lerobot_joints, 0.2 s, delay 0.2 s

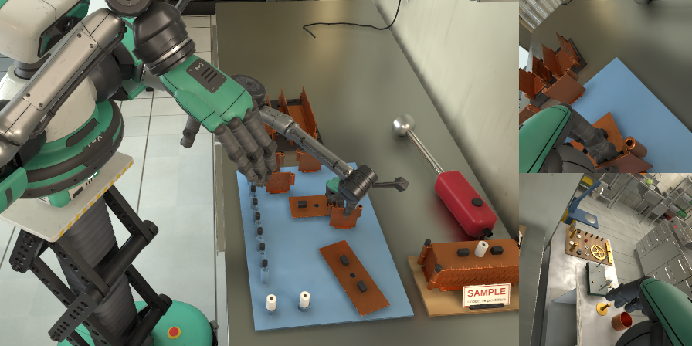R joints 123 34 -73 83 -96 103 -132, 480 -131 578, 0 0 -100, 100 0 0, 96, tips 15 -12 123, 21 106 124, 4 106 125, -13 107 122, -28 104 102. L joints 71 20 -78 37 49 -105 135, 563 323 68, 1 -1 -100, 48 -88 1, 0, tips 15 -38 124, 24 -50 126, 6 -53 125, -10 -41 64, -21 -39 58. Torso joints 386. Base. Camera 720 -552 990, -31 67 -68, 90 43 1
{"right_j1.pos": 122.7, "right_j2.pos": 34.4, "right_j3.pos": -73.3, "right_j4.pos": 83.4, "right_j5.pos": -95.9, "right_j6.pos": 103.2, "right_j7.pos": -132.3, "right_grip.pos": 100, "right_thumb_x.pos": 14.9, "right_thumb_y.pos": -12.0, "right_thumb_z.pos": 123.1, "right_index_x.pos": 21.1, "right_index_y.pos": 105.6, "right_index_z.pos": 124.2, "right_middle_x.pos": 3.9, "right_middle_y.pos": 106.3, "right_middle_z.pos": 125.3, "right_ring_x.pos": -12.6, "right_ring_y.pos": 106.7, "right_ring_z.pos": 121.6, "right_little_x.pos": -28.1, "right_little_y.pos": 104.4, "right_little_z.pos": 102.2, "left_j1.pos": 71.0, "left_j2.pos": 19.6, "left_j3.pos": -78.0, "left_j4.pos": 37.0, "left_j5.pos": 49.0, "left_j6.pos": -104.6, "left_j7.pos": 135.2, "left_grip.pos": 0, "left_thumb_x.pos": 14.8, "left_thumb_y.pos": -37.7, "left_thumb_z.pos": 124.2, "left_index_x.pos": 23.8, "left_index_y.pos": -50.3, "left_index_z.pos": 125.7, "left_middle_x.pos": 6.5, "left_middle_y.pos": -53.4, "left_middle_z.pos": 124.9, "left_ring_x.pos": -9.6, "left_ring_y.pos": -40.6, "left_ring_z.pos": 64.2, "left_little_x.pos": -21.4, "left_little_y.pos": -39.1, "left_little_z.pos": 57.8, "t1.pos": 386.0, "forward.pos": 0.0, "left.pos": 0.0, "turn_left.pos": 0.0}

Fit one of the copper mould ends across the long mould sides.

{"right_j1.pos": 122.7, "right_j2.pos": 34.4, "right_j3.pos": -73.3, "right_j4.pos": 83.4, "right_j5.pos": -95.9, "right_j6.pos": 103.2, "right_j7.pos": -132.3, "right_grip.pos": 100, "right_thumb_x.pos": 14.9, "right_thumb_y.pos": -12.0, "right_thumb_z.pos": 123.1, "right_index_x.pos": 21.1, "right_index_y.pos": 105.6, "right_index_z.pos": 124.3, "right_middle_x.pos": 3.9, "right_middle_y.pos": 106.3, "right_middle_z.pos": 125.3, "right_ring_x.pos": -12.6, "right_ring_y.pos": 106.7, "right_ring_z.pos": 121.6, "right_little_x.pos": -28.2, "right_little_y.pos": 104.3, "right_little_z.pos": 102.2, "left_j1.pos": 71.2, "left_j2.pos": 19.8, "left_j3.pos": -77.9, "left_j4.pos": 37.4, "left_j5.pos": 49.1, "left_j6.pos": -104.9, "left_j7.pos": 135.2, "left_grip.pos": 0, "left_thumb_x.pos": 15.9, "left_thumb_y.pos": -48.8, "left_thumb_z.pos": 120.1, "left_index_x.pos": 22.3, "left_index_y.pos": -43.3, "left_index_z.pos": 122.6, "left_middle_x.pos": 5.5, "left_middle_y.pos": -47.4, "left_middle_z.pos": 121.9, "left_ring_x.pos": -9.6, "left_ring_y.pos": -40.6, "left_ring_z.pos": 61.3, "left_little_x.pos": -20.3, "left_little_y.pos": -40.1, "left_little_z.pos": 54.2, "t1.pos": 386.0, "forward.pos": 0.1, "left.pos": -0.1, "turn_left.pos": 0.0}
